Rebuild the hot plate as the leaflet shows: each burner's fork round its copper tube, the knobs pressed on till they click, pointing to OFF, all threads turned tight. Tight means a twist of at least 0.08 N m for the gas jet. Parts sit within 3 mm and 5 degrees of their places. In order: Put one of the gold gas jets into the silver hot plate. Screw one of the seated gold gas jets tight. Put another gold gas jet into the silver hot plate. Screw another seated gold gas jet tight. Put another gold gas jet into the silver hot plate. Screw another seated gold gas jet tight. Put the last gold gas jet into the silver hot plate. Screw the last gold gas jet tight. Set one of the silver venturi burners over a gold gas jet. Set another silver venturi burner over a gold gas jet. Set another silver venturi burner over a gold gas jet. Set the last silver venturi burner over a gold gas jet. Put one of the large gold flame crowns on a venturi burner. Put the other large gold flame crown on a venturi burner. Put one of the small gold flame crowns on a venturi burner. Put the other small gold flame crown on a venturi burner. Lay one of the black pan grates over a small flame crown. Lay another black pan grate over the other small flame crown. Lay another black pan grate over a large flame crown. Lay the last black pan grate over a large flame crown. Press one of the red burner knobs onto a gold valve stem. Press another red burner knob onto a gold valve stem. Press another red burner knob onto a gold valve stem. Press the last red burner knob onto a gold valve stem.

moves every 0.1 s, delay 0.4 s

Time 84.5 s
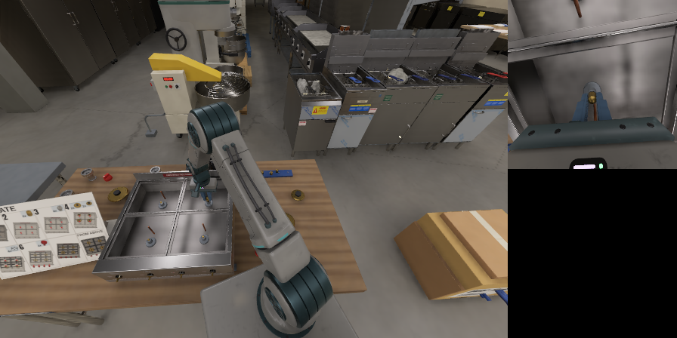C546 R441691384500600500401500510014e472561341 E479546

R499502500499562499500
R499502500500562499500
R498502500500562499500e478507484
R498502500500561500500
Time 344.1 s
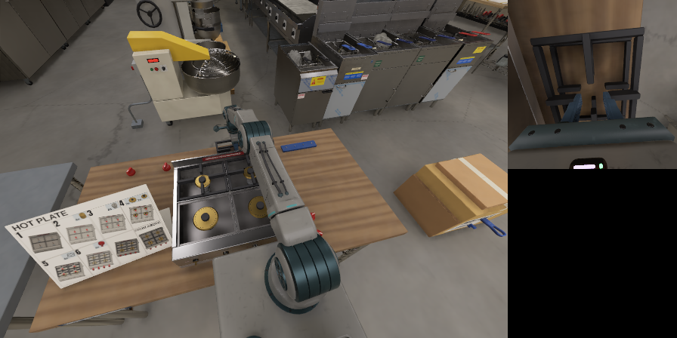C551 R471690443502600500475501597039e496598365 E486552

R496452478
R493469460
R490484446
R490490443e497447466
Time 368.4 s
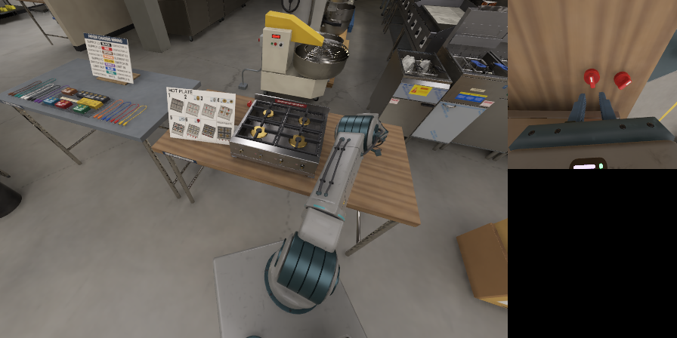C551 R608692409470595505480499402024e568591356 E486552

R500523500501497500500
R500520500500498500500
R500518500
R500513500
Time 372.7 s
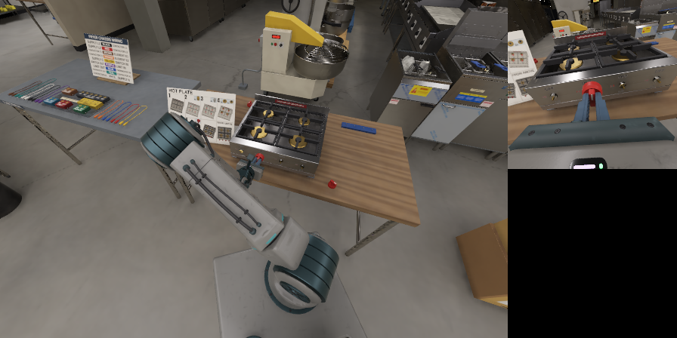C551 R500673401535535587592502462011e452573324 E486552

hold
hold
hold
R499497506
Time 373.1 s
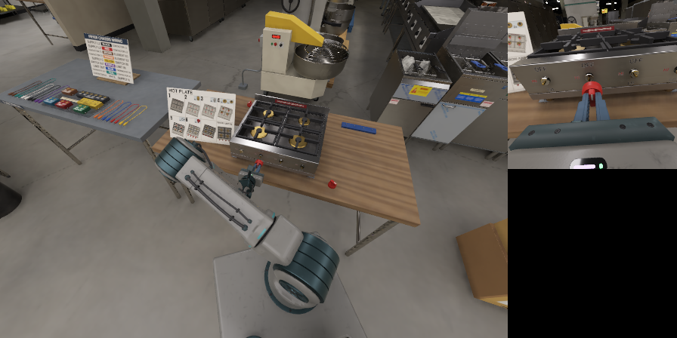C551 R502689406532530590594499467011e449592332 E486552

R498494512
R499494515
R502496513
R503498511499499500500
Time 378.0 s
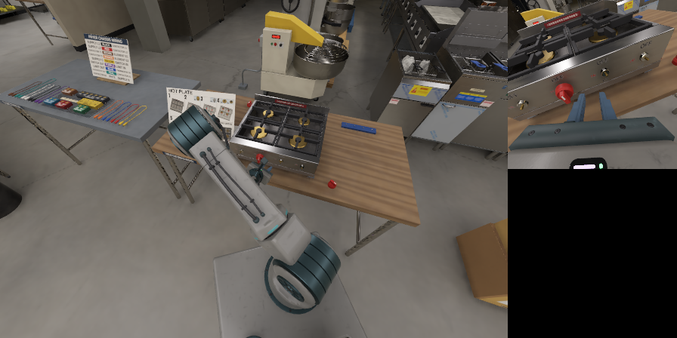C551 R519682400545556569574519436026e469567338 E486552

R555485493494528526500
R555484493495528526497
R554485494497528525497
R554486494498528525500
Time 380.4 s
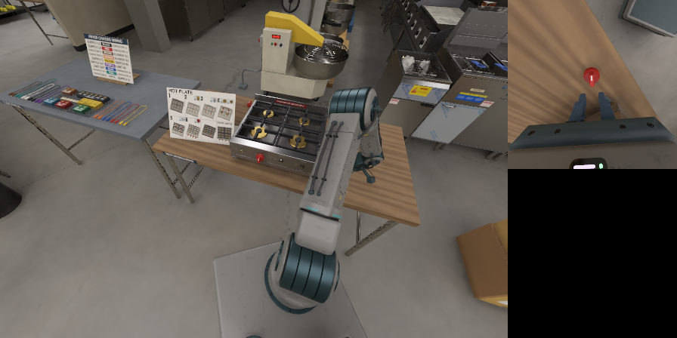C551 R599692390483595524419500442023e555570353 E486552

R500521498500502500500
R500527498
R500525500500501500500
R500521500
R500518500
R500514500
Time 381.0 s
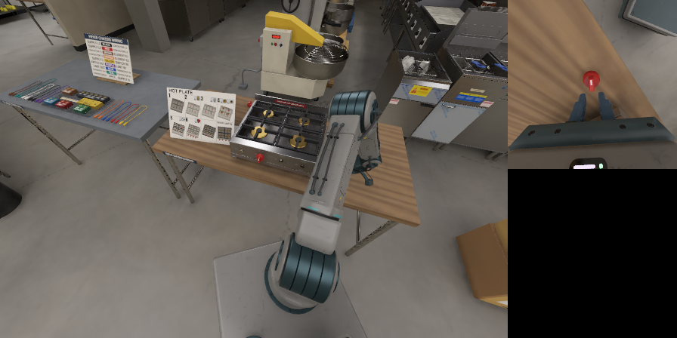C551 R599699389483595524418500443023e557574354 E486552

R500509500
R500504500
hold
hold
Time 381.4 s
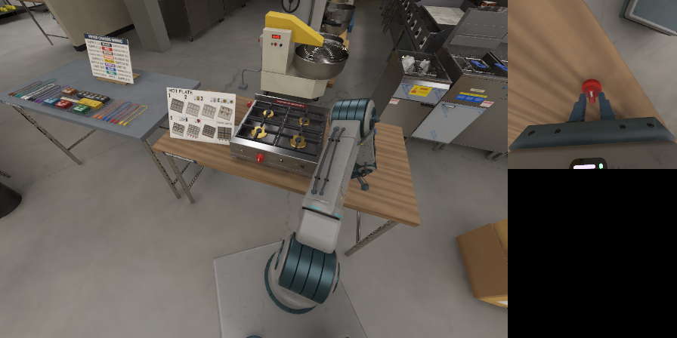C551 R599706390483595524418500443023e560579356 E486552

R500500500500500500477
hold
hold
hold
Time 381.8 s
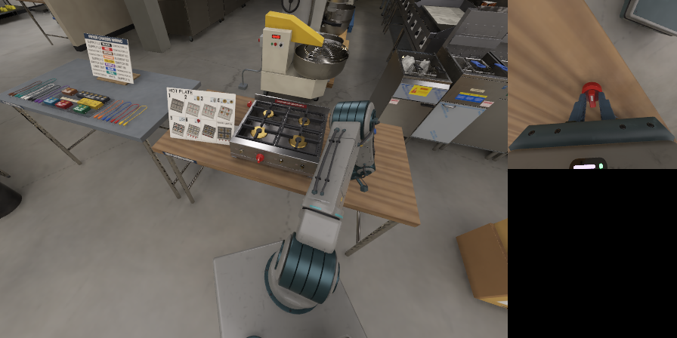C551 R599707390483595524418500443023e560580356 E486552

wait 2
R500479500500499499500
R500457500499497498500
R500439500499496496500e474458489
R499437499499494495500e470458487
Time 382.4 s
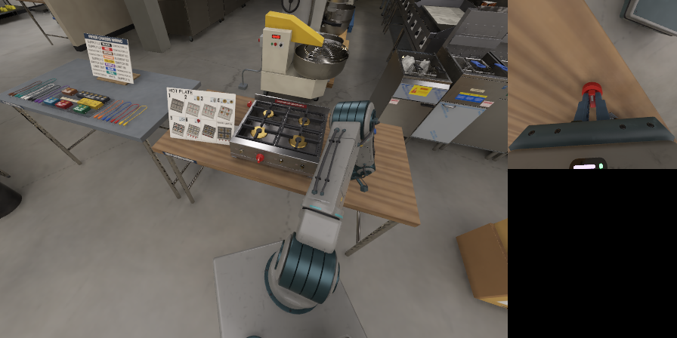C551 R599707390483595524418500443011e560580356 E486552

R491437500499490492500e464457485
R481441501499486489500
R464452504498481485500
R452465506498477481500
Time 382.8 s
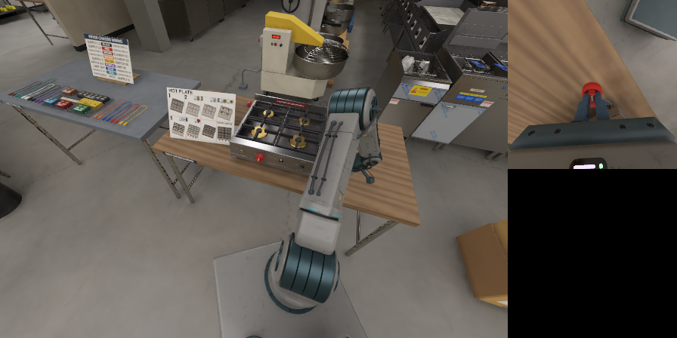C551 R599687390487596523421504439011e552566352 E486552

R443476507499474479500
R440482507499474479500
R439487508500474479500
R439491509500473478500
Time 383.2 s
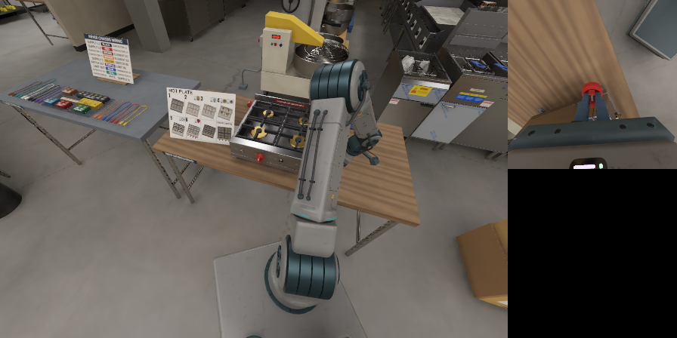C551 R587667391500598520440516422011e532549344 E486552

R438494509501473478500
R437495509502474479500
R437496510503475479500
R437497511503475479500
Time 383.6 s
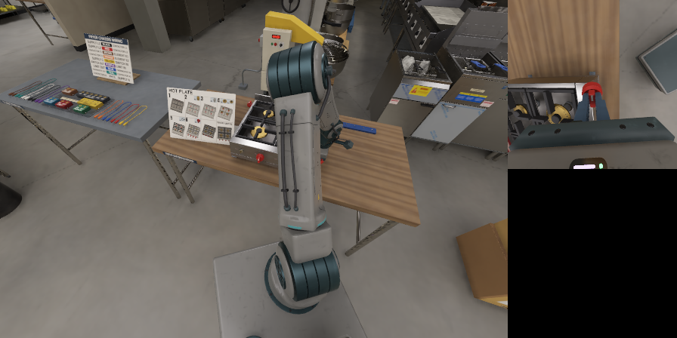C551 R563661395522595524479528406011e509542336 E486552

R436499511504475478500
R435499511505475478500
R435500511506476479500
R435501511506476479500
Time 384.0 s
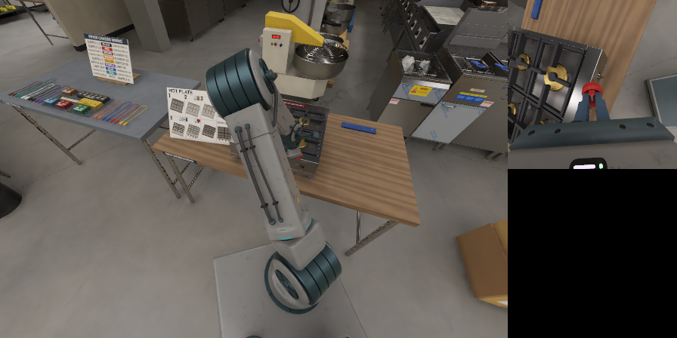C551 R538659399537585537523531408011e482545327 E486552

R435503512508477479500
R435505512509478479500
R435508512510479479500
R437513511510479480500
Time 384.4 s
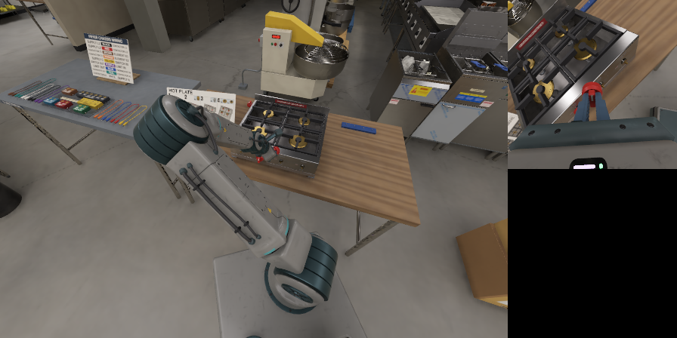C551 R512658404544569557560524424011e453560312 E486552

R443523509511481482500
R453535508511484484500
R471550505509488488500
R488557504505492493500
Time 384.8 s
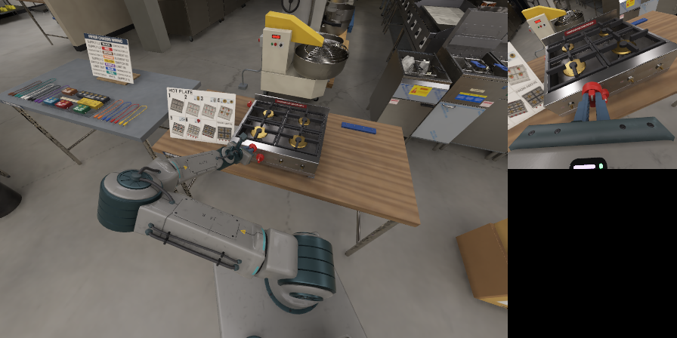C551 R486661409541548577585510448011e432590293 E486552

R503547512503496497500
R509530520501498498500
R507514517
R503505507
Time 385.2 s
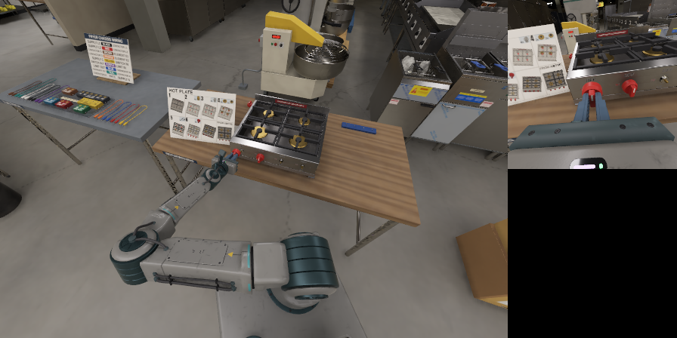C551 R472679412533532589594500465011e429628281 E486552

hold
hold
hold
R503498505
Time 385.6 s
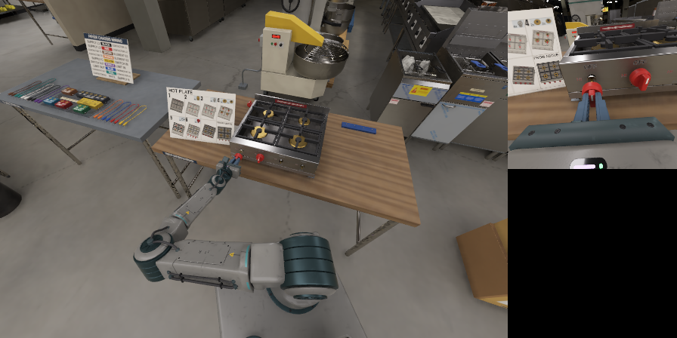C551 R474687417532530590594498467011e431637286 E486552

R504496510
R504496512
R503498511
R503499509
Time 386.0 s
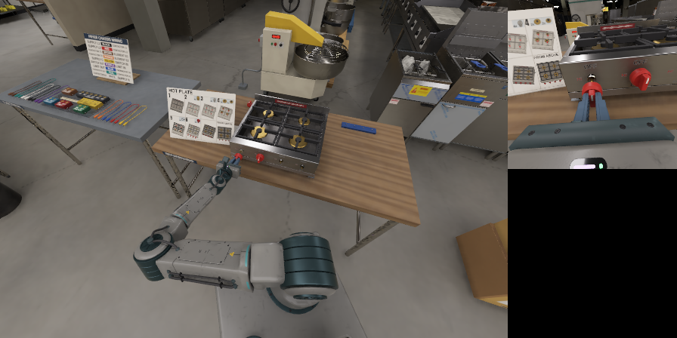C551 R475687418532530590594499467011e431637287 E486552

R503500508
R502500505
hold
hold
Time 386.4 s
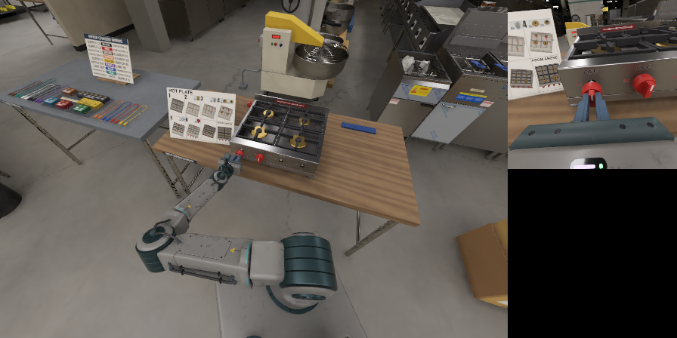C551 R476686422533530590594498466011e431635292 E486552

hold
R501500504
R503500508
R504500510
R504499511
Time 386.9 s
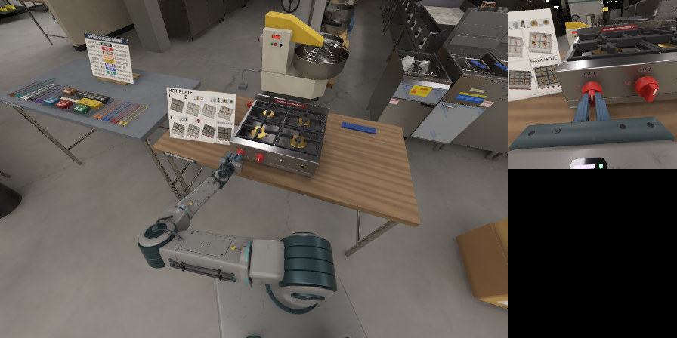C551 R477686424532530590594499467011e431635293 E486552

R503499512
R504499512
hold
R504499512501500500500
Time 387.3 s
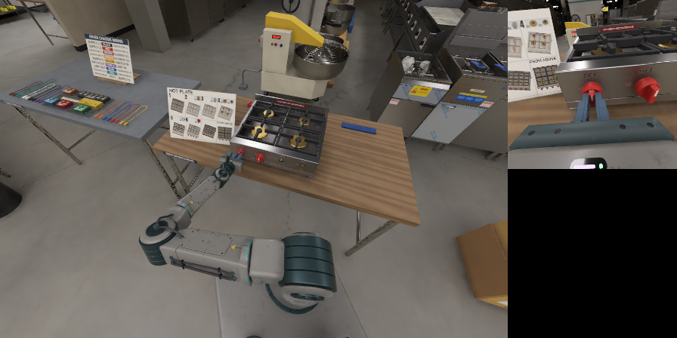C551 R478686426533530589594498466011e432635296 E486552

hold
hold
hold
R503499508
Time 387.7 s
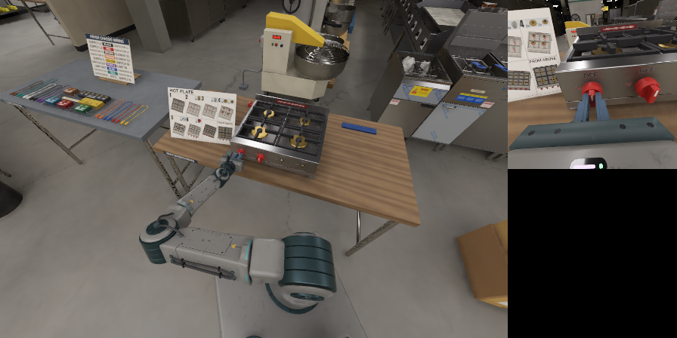C551 R478686426533531589594498466011e432635296 E486552

R502500504
R501500501
R500500498
R499500497
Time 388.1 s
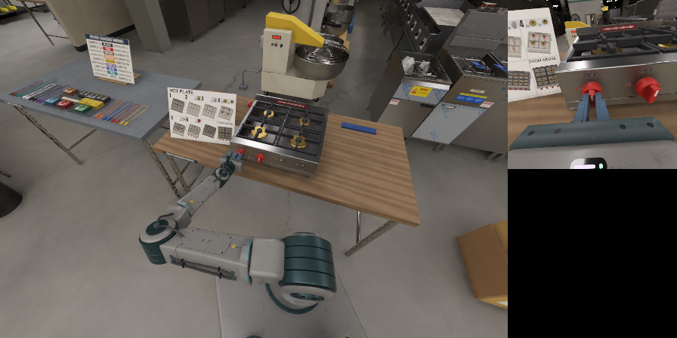C551 R477686425533531589594498466011e432635296 E486552

hold
R499500497
hold
R499500497500500500500
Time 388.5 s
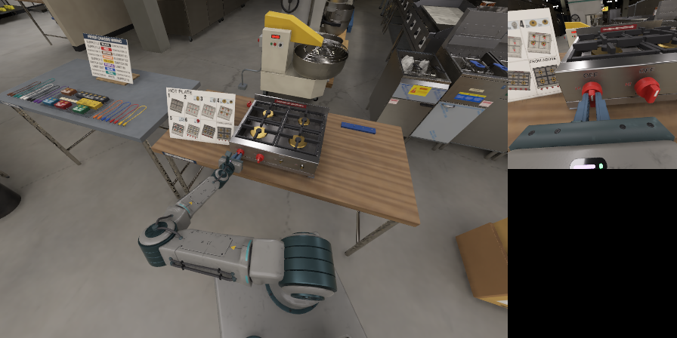C551 R476686424532530590594498467011e431635293 E486552

hold
hold
hold
R498500496500500500515
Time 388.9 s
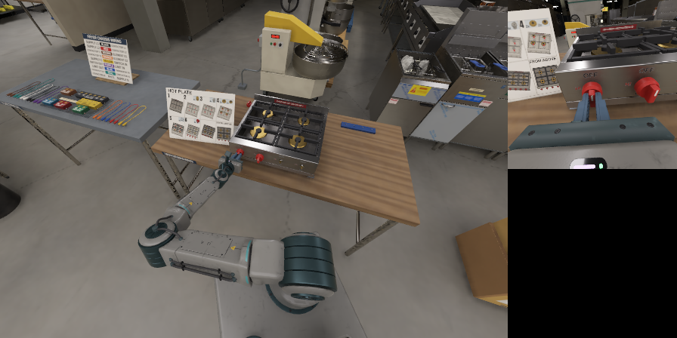C551 R476686424532530590594498466011e431635293 E486552

R498500496
hold
R502499500
R501500498
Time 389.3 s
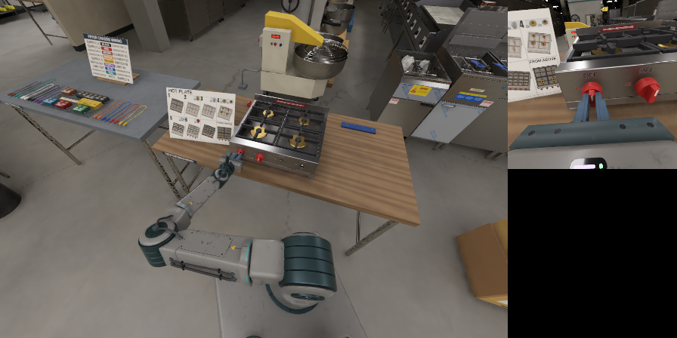C551 R477686424533530589594498466015e431635294 E486552

R499500491
R494500481
R491500472
R491500473
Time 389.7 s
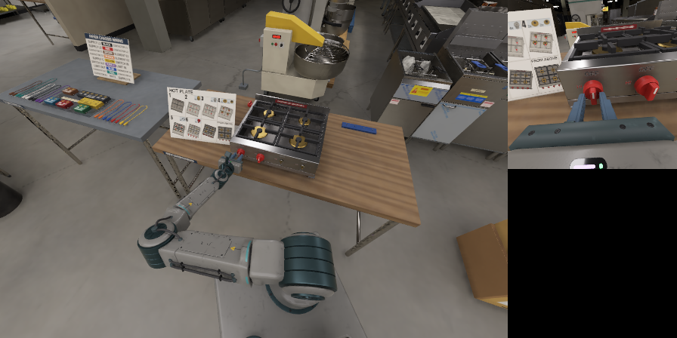C551 R477686423533530590594499466026e431635293 E486552

R495500485
R499500496
hold
hold
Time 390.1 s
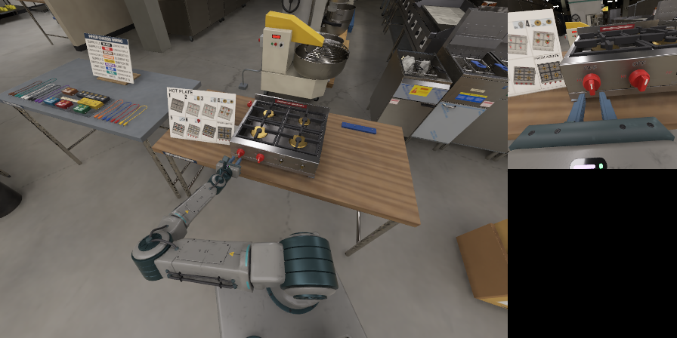C551 R473686414532530590594499467026e430636283 E486552

R499495500492499498500
R499491499484497497500
R498487499478495498500
R499487497476494498500
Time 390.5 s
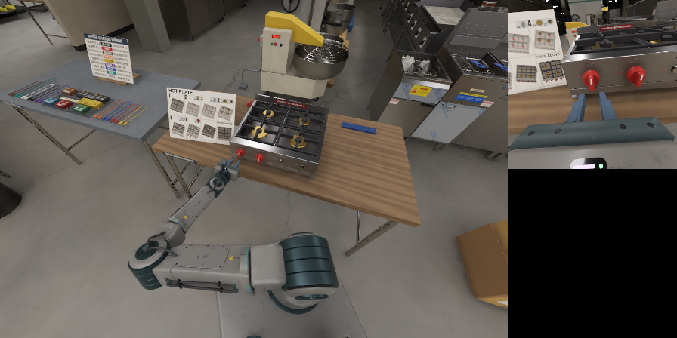C551 R473686413533530590594499466026e430636281 E486552

R498484497474493498500
R498484496471491498500
R498482496469489499500
R498480495468487500500
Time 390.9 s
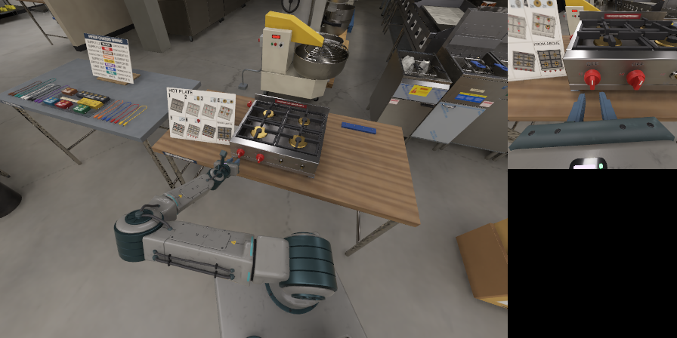C551 R473682412529552580596487473026e431601297 E486552

R497478494468486501500e586429552
R497476494468485503500e588447548
R498475495469484504500
R497476493469483506500
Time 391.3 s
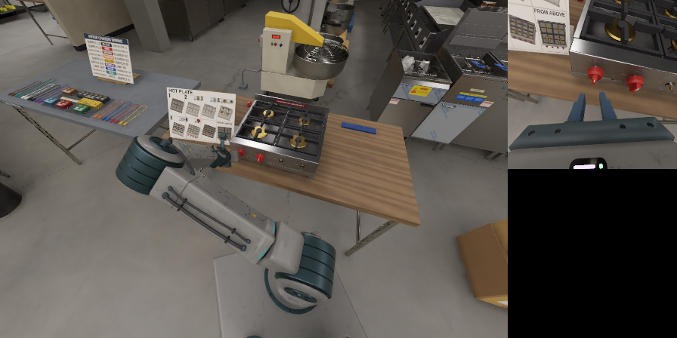C551 R472676410521580557597478495026e452565316 E486552

R497476492469483508500
R497481493475487507500
R498490496486493505500
hold
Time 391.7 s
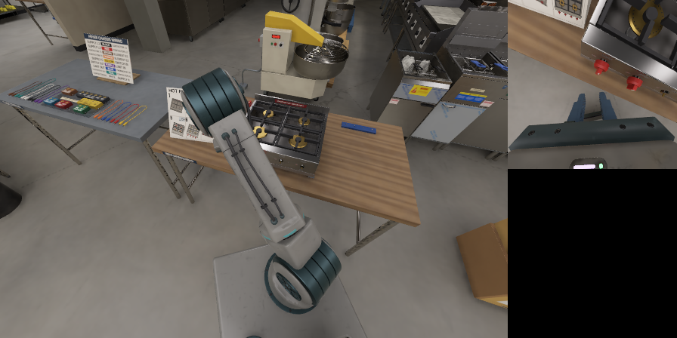C551 R471667408510596527597484520026e477550329 E486552

hold
R501502500
hold
hold
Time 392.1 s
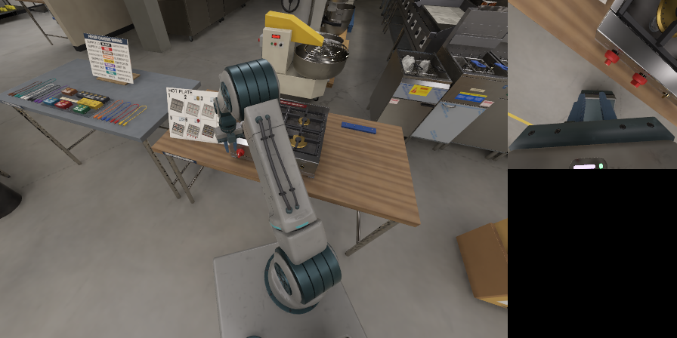C551 R470661406500600501593500537026e494549339 E486552

hold
R501501500
hold
hold
hold
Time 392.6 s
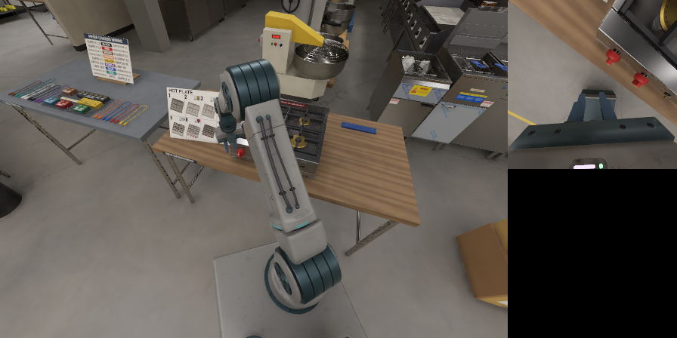C551 R470661406500600500593500537026e493550339 E486552

B501500502
B506500508
B512500517
B519500528
R498501500 B525501538
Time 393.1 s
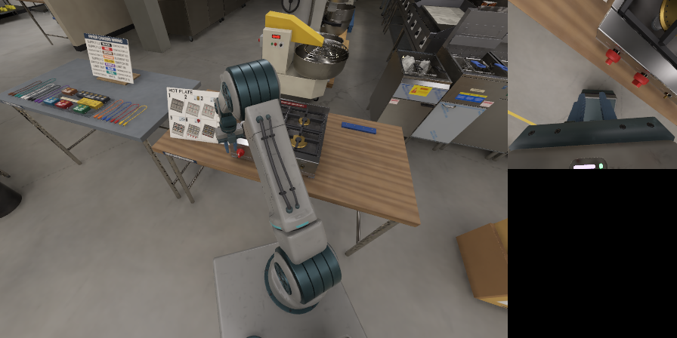C551 R470661406500600500593500537026e494550339 E486552

B532501548
B537502555
B542502561
R499500500 B547503568
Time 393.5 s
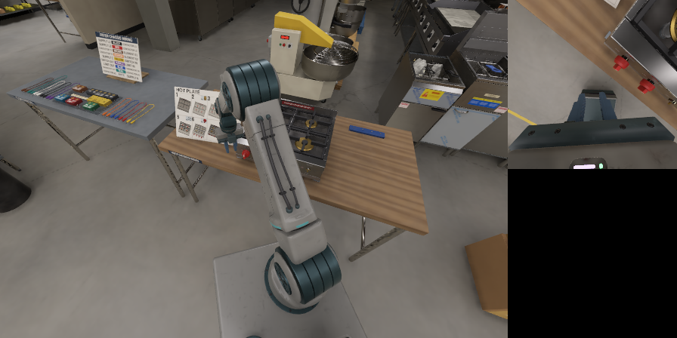C551 R470661406500600500593500537026e493550339 E486552

B552504574
B555504580
B557505583
B559505585
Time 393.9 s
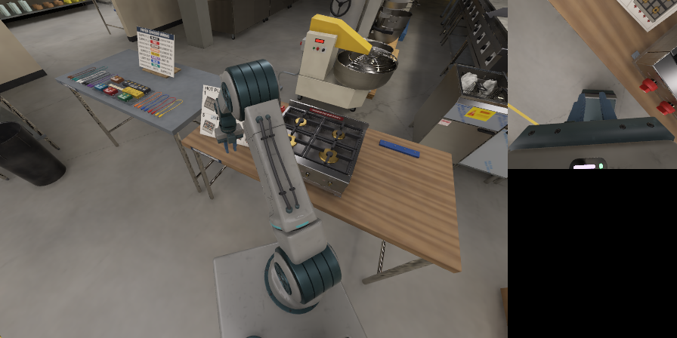C551 R470661406500600500593500537026e493550339 E486552

B561505588
R499500500 B562505587
B561505588
B560505587
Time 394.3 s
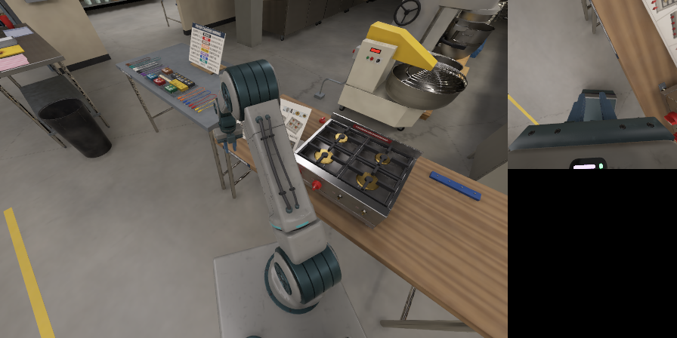C551 R470661406500600500593500537026e493550339 E486552

B559505584
B557505581
B553505576
B549504570
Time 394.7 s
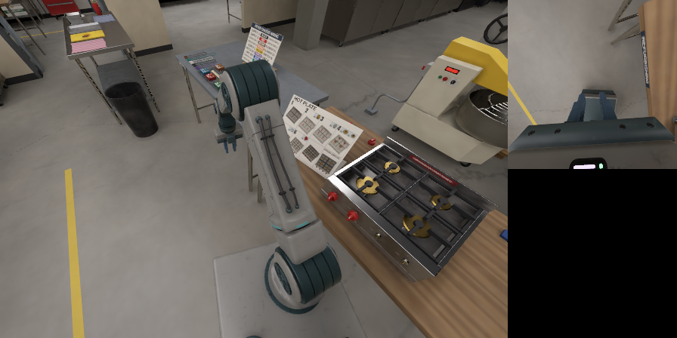C551 R470661406500600500593500537026e493550339 E486552

B545503562
R501500500 B540503555
B535503549
R501499499 B529502541
